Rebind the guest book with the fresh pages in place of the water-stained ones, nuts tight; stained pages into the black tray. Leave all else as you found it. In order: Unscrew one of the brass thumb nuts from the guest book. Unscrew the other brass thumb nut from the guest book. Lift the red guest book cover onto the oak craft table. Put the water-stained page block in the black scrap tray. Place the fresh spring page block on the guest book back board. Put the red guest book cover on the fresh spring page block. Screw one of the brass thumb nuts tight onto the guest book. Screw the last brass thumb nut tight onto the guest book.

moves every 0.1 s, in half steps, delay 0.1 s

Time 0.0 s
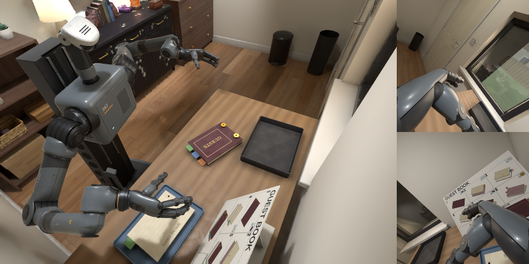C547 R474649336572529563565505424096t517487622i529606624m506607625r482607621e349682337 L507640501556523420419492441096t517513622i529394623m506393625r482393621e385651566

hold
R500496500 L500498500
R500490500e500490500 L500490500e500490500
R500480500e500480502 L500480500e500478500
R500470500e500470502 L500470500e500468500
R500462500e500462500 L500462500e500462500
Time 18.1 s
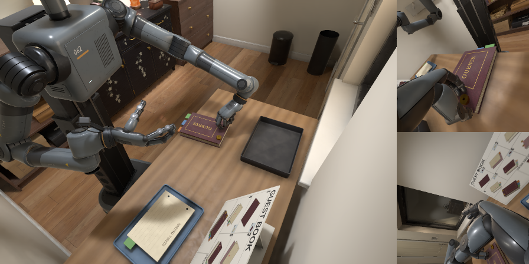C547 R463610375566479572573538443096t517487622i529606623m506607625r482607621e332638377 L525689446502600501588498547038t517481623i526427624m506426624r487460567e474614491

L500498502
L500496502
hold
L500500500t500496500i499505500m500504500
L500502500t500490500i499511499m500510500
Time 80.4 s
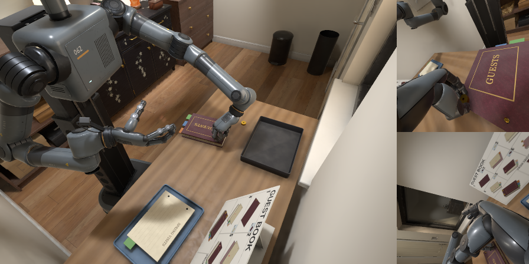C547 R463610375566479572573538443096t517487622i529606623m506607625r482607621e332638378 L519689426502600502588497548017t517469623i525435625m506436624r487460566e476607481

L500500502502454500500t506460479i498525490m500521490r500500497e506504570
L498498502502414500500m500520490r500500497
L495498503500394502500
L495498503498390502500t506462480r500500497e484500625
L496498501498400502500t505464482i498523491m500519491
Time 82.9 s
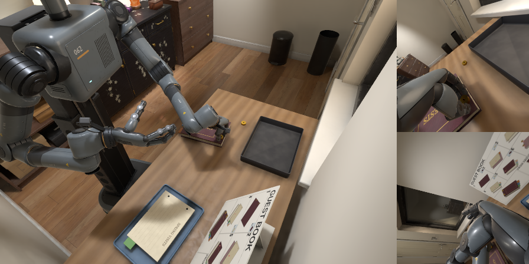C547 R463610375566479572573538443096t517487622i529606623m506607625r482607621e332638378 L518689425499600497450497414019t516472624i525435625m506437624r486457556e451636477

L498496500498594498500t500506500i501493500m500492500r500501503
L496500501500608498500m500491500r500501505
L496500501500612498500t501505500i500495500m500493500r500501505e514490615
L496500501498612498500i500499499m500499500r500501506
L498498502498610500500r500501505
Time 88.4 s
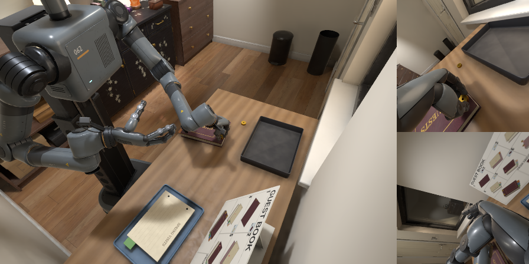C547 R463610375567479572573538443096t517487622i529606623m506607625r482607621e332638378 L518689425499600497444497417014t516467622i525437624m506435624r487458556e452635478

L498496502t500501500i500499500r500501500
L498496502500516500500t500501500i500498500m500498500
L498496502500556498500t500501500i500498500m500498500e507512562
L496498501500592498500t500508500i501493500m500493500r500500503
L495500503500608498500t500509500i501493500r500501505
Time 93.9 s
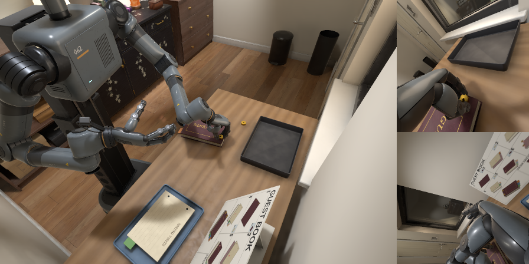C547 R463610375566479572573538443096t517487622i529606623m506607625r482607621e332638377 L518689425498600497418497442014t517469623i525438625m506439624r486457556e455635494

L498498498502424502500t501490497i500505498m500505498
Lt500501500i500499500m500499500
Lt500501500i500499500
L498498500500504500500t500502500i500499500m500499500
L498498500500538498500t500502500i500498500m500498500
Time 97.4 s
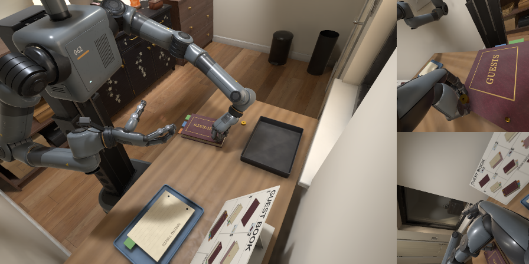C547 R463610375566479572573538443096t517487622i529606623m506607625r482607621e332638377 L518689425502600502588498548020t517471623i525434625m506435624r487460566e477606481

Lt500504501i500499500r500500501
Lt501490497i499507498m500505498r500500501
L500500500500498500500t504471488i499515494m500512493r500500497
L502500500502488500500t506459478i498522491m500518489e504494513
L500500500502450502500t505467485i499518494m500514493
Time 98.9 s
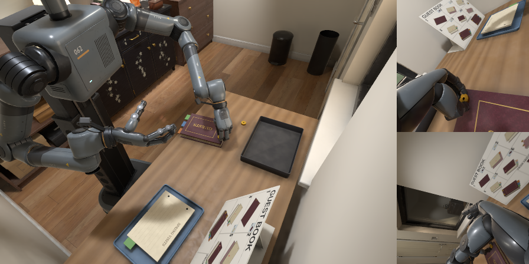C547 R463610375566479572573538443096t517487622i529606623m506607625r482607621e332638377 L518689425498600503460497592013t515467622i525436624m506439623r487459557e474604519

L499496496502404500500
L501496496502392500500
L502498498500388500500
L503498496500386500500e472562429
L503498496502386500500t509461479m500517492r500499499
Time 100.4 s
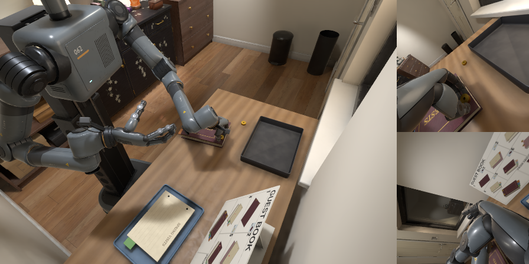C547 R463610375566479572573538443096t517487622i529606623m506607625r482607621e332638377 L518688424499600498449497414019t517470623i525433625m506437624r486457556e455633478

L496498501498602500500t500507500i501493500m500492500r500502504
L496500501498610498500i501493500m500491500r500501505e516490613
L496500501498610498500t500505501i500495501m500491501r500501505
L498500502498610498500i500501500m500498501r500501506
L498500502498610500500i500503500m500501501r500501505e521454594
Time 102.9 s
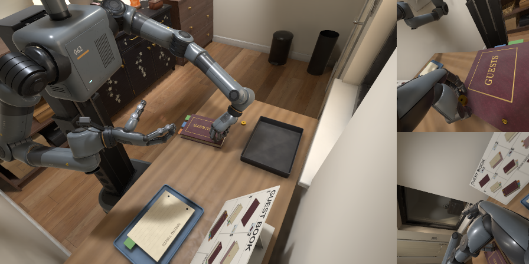C547 R463610375566479572573538443096t517487622i529606623m506607625r482607621e332638377 L518689425502600501587498549032t517478623i526428624m506429624r487460567e477606483

hold
L502500502
L502500502
hold
hold
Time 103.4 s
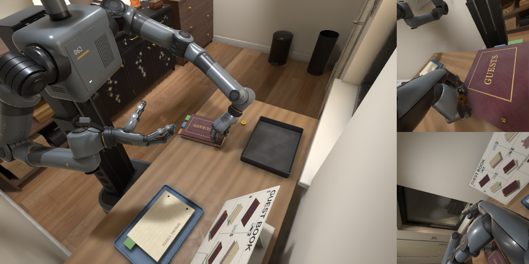C547 R463610375566479572573538443096t517487622i529606623m506607625r482607621e332638377 L518689425502600502587497549032t517478623i526428624m506429624r487460567e477606483

hold
L501500496500502500500t500495500i500505500m500505500
L501498492t500489500i499510500m500511500
Lt500489500i499511500
L500500498500502498500t501491498i500503499m500504498r500500499
Lt503479492i499508497m500508495r500500497
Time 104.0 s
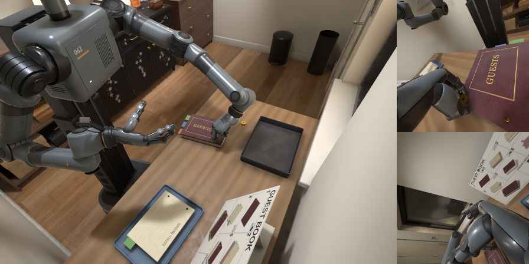C547 R463610375566479572573538443096t517487622i529606623m506607625r482607621e332638377 L518688424502600502588498548018t517470624i525436625m506436625r487460567e477606481

L502502500498500500500t505464482i499516493m500516491
Lt503471487i499514495m500514493r500500497
L498498498500490500500t502474490i499516495m500516494r500500497
L498498498502454500500t503471487i499518494m500518492r500500497e509498566
L498498502500416502500i499517494r500500497
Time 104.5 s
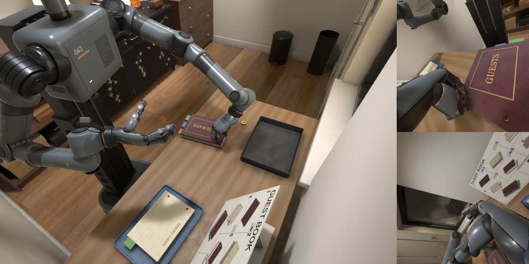C547 R463610375566479572573538443096t517487622i529606623m506607625r482607621e332638377 L518689424503600501587497550014t517467622i525436624m506435624r487459563e477606483

L497498506500396502500t504471488i499515495m500517493r500500497
L497498506500394502500t505468485i499517494m500519492e494486614
L495498503500406502500t506464481i498519492m500521490r500499497
L495498503500420502500t507462480i498520492m500522489
L494498501498426502500e486496553
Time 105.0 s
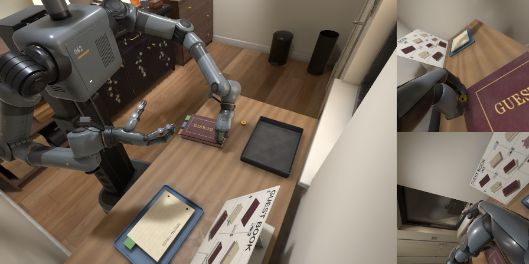C547 R463610375566479572573538443096t517487622i529606623m506607625r482607621e332638377 L518689425501600504520496598014t515467622i525437624m506435624r487459559e478603510

L494498499498428502500r500499499e469534548
L494498499500428500500e454566540
L496498499500422500500
L498496498500410500500
L500496498500398500500
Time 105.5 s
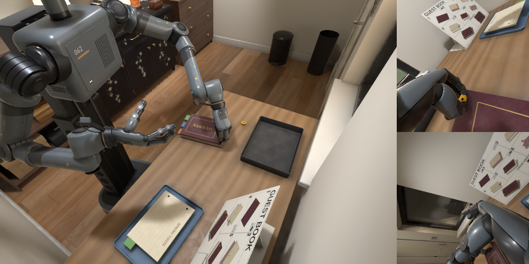C547 R463610375566479572573538443096t517487622i529606623m506607625r482607621e332638377 L517689425498600503454496589014t514467622i525438624m506435624r486458557e469613521

L500496498500392500500t509462479r500499500
L502496500500400500500t507472488i499513495m500516493e463562450
L502496500502438498500t502491498i500504499m500505499r500501500
Lt499501500i500499500m500499500r500501500
Lt499501500i500499500
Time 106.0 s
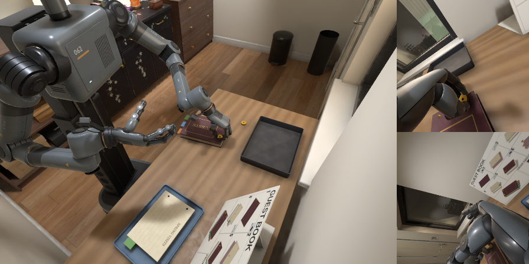C547 R463610375566479572573538443096t517487622i529606623m506607625r482607621e332638377 L517689424497600500404497526015t516468623i525437624m506435624r486457557e458630513

L500496502500512500500t499501500i500498500m500498500
L498496502500550500500t500501500i500498500m500498500
L498500502500588498500t500507500i501494500m500494500r500500502
L499500504498604498500t501509500i501493500m500493500r500501505e546424545
L499500504498604500500t502507500m500496500r500501505
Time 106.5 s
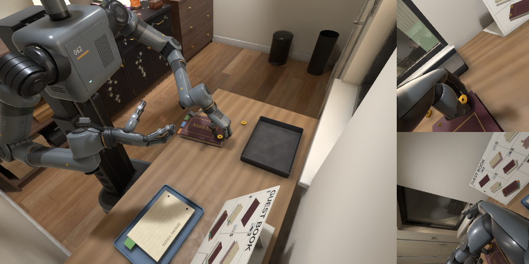C547 R463610375566479572573538443096t517487622i529606623m506607625r482607621e332638377 L516688424498600503417497556022t515472623i525433624m506431625r487458557e461625518

L502500502498592500500t502503500i500498500m500501500r500501506
L502500502498580500500t501500500m500502500r500501505
L504500503500574500500r500501504
L504498503500574500500
L502498500498574500500r500500501
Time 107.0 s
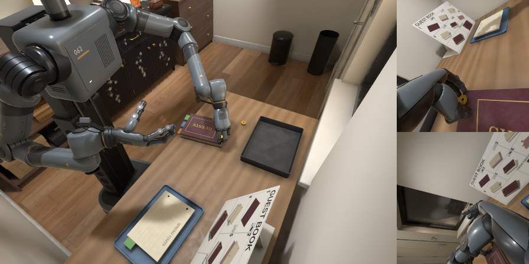C547 R463610375567479572573538443096t517487622i529606623m506607625r482607621e332638377 L517689425500600504484496599033t517478623i526428624m506429625r487460565e475605518

L500498500498580500500r500500501
L500500498500592500500
L501500496500604500500
L501502496500608500500
L500500498500592500500
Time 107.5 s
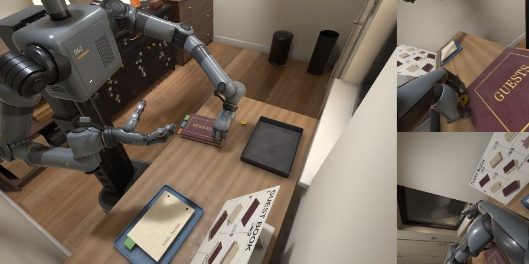C547 R463610375567479572573538443096t517487622i529606623m506607625r482607621e332638377 L517689425503600502560497580033t517478623i526429624m506429625r487460567e478606500

L498500500502552500500
hold
hold
L500498502500500500500
hold
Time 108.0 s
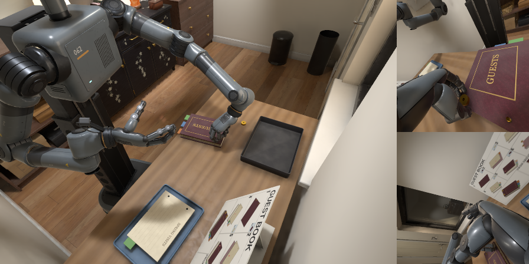C547 R463610375566479572573538443096t517487622i529606623m506607625r482607621e332638377 L517689425503600501588497548033t517478623i526429624m506429625r487460567e477606484

hold
L498500498
hold
L498500500
L498500500
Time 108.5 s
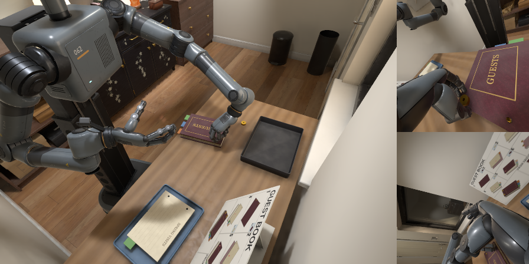C547 R463610375566479572573538443096t517487622i529606623m506607625r482607621e332638377 L517688425503600501588497548033t517478623i526429624m506429625r487460567e477606484

hold
hold
L502500502t500496500i500503500m500505500
L505500505t500491500i499509500m500510500
Lt500489500i499511500m500511499
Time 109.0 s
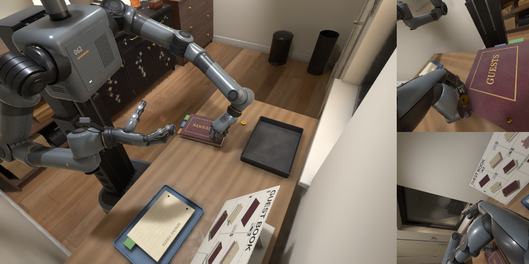C547 R463610375566479572573538443096t517487622i529606623m506607625r482607621e332638377 L517689425503600501588497548029t517476623i526430624m506431625r487460567e477606484

L502500500t500494500i499506500m500506499
Lt501500500i500499500m500499499
Lt502486495i499507497m500509496r500500499
Lt504470487i499516494m500517492r500500497
L500500500500492502500t505459479i498523491m500524489
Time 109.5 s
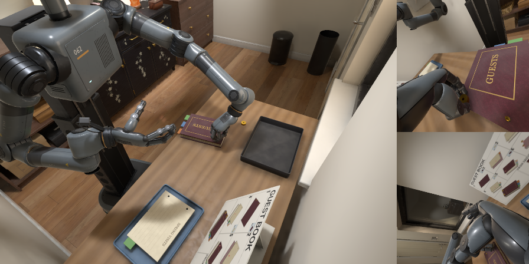C547 R463610375566479572573538443096t517487622i529606623m506607625r482607621e332638377 L518689425503600501588497548016t517469623i525436624m506436624r487460566e477606484

L500498500502456502500t505461480r500500497e504496559
L500498502502416500500r500500497
L497498504500398502500t507461479r500500497
L495498505498396502500r500500497e492490614
L495498503500406502500t508462480i498519492m500521489r500500497
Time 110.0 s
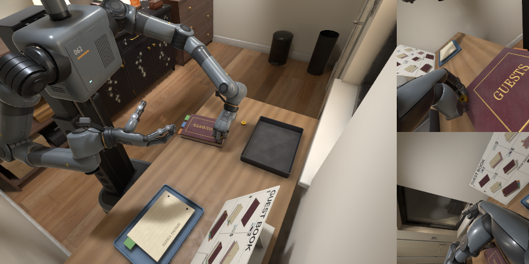C547 R463610375566479572573538443096t517487622i529606623m506607625r482607621e332638377 L518689425501600503545497589013t514467623i525438624m506437625r487460561e478606502

L494498501500418502500t508464482m500521490
L494498497500424502500t508466483i499518493m500520490r500499498e482504552
L492498497498424502500t508467484i499517494m500519491r500499498e463544547
L494498497498424502500e450568537
L496498497498420500500t507468485r500499499
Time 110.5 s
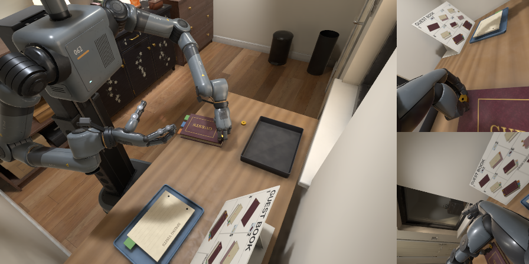C547 R463610375566479572573538443096t517487622i529606623m506607625r482607621e332638377 L517689426498600503466497594013t516467623i525437624m506437625r487459558e470611521

L498500498500406500500t506469486m500518491
L499500496500396500500t506470486i499517493r500499499
L501500496500392500500t505470487m500517492r500499499
L500500498502392500500e463564438
L500500498502394500500
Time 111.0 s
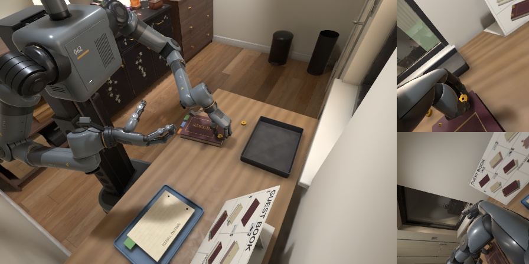C547 R463610375566479572573538443096t517487622i529606623m506607625r482607621e332638377 L517689425497600500408497538014t517467623i525437624m506437625r486458556e459628517

L502498498502414500500t505468485i499518493m500518491
L500496500502454500500
L500490500
L500482500
L500474500
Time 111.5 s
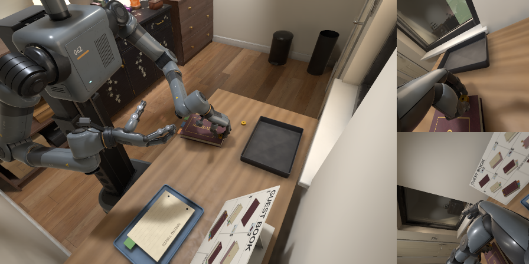C547 R463610375566479572573538443096t517487622i529606623m506607625r482607621e332638377 L517687425497600499401497490014t516468623i525438624m506437624r486457556e454635505

L500468500
L500472500
L498484500
L500494502
hold
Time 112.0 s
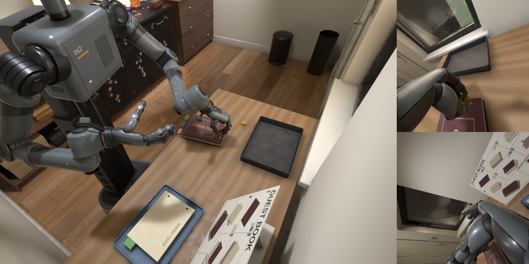C547 R463610375566479572573538443096t517487622i529606623m506607625r482607621e332638377 L517681425497600500401497490014t516468623i525438624m506437624r486457556e455635505

hold
Lt506467484
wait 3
L497504465e510496471
L492508430e515494438
L491508412e511494421
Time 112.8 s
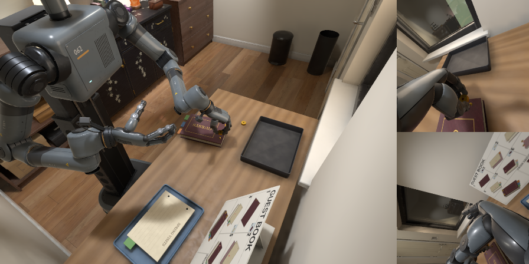C547 R463610375566479572573538443096t517487622i529606623m506607625r482607621e332638377 L517681423497600500401497490013t516467623i525437624m506437625r486457556e456634503

L490510414e505494422
L490520430e502496434
L493534450e495498449
L496550473e491502466
L497558490e489504480
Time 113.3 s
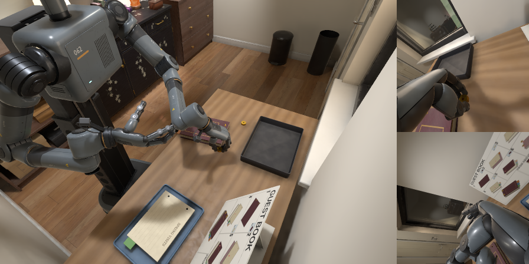C547 R463610375567479572573538443096t517487622i529606623m506607625r482607621e332638377 L515687403497600500401497490013t516467623i525437624m506437625r486457556e457633484

L500548500e491506491
L500528500t505474490i499514495m500514494e495504495
L500512502500498500500t502491497i500505498m500505498e498502498
Lt500501500i500499500m500499500
L500500500i500499500
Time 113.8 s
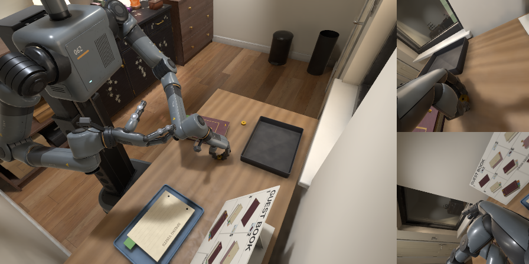C547 R463610375566479572573538443096t517487622i529606623m506607625r482607621e332638377 L515697401497600500401497489015t517469623i525437624m506437625r486457556e455634481

Lt500501500i500498500m500498500
Lt500501500i500498500m500498500
Lt500506500i501494500m500494500r500501502
Lt500508500i501492500m500492500r500501505
Lm500491500r500500506
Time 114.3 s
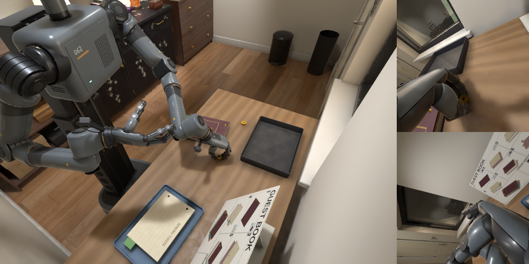C547 R463610375566479572573538443096t517487622i529606623m506607625r482607621e332638377 L515697401497600500401497489022t516472623i525433624m506434624r486458557e455634481

Lt500503500i500498500r500501505
L500494500i500501500m500496500r500501505
L500464500r500501504
L500432502500502500500t501502500i500499500m500500501r500501503
L499432506500510500500m500502500
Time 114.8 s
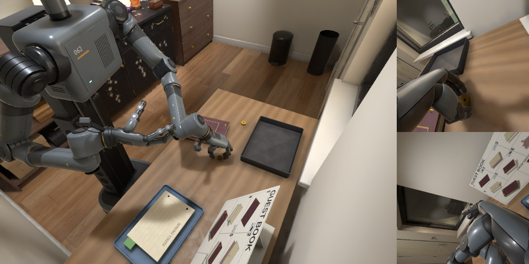C547 R463610375566479572573538443096t517487622i529606623m506607625r482607621e332638377 L514692401497600500401497489035t516478623i526429624m506425624r487459565e456633483

L497450508502524502500r500500501
L497468510505544507500e524486542
L497480510507562509500e529480551
L496488512506570511500e527476550
L494492511506572511500e526474544
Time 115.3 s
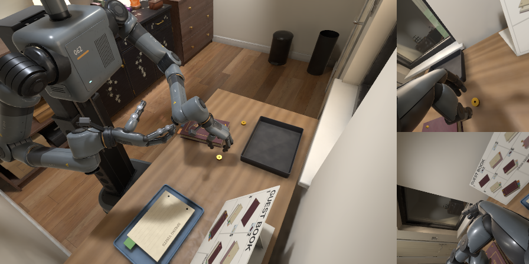C547 R463610375566479572573538443096t517487622i529606623m506607625r482607621e332638377 L514682403494600504402493519036t517480623i526427624m506427624r487460567e461631491

L492494511506572511500e527470538
L492496511506572511500
L492496513506572511500
L488500514506572511500
L484500514506572511500
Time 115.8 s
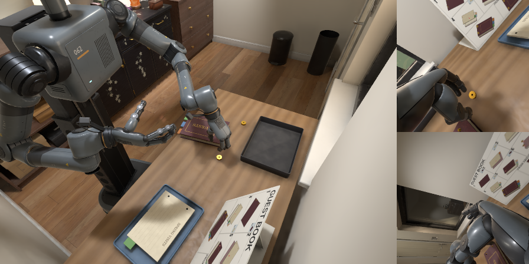C547 R463610375566479572573538443096t517487622i529606623m506607625r482607621e332638377 L512680407490598518436480574036t517480623i526427624m506427624r487460567e468623500

L482500516506572511500
L479500517504572513500
L475502519504572517500
L471502520501570518500
L467502521501570520500
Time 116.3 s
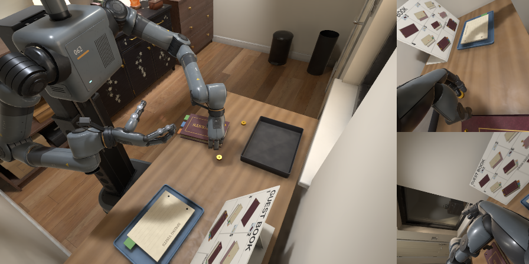C547 R463610375566479572573538443096t517487622i529606623m506607625r482607621e332638377 L506680412494596529505471596036t517480623i526427624m506427624r487460567e474615500

L462504525501570520500
L456504526501570520500
L452504527503570521500
L449506529503570521500
L445506530500572514500
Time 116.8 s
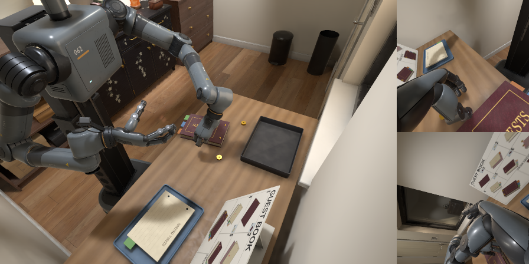C547 R463610375566479572573538443096t517487622i529606623m506607625r482607621e332638377 L496681418496595532561477576036t517480623i526427624m506427624r487460567e475613495

L443504534495572505500
L437504541490570499500e499498532
L435504545485570494500
L434506549483570491500
L438506552484568488500
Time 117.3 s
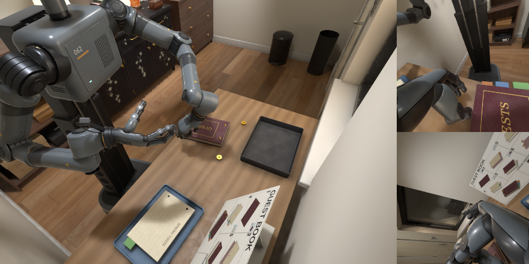C547 R463610375566479572573538443096t517487622i529606623m506607625r482607621e332638377 L481682427513596524596482523036t517480623i526427624m506427624r487460567e474613500

L450504553481560475500
L457504556479552465500
L467502562474548458500
L475500559474544458500
L485498536484526471500
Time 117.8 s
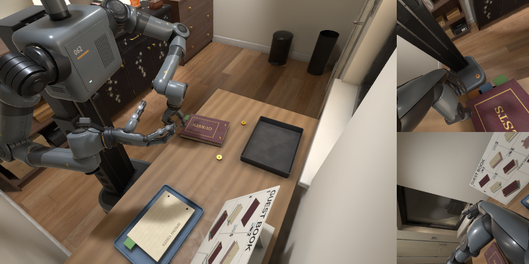C547 R463610375566479572573538443096t517487622i529606623m506607625r482607621e332638377 L470683441543590491587456476036t517480623i526427624m506427624r487460567e471611521

L494498511494510489500
hold
hold
hold
hold
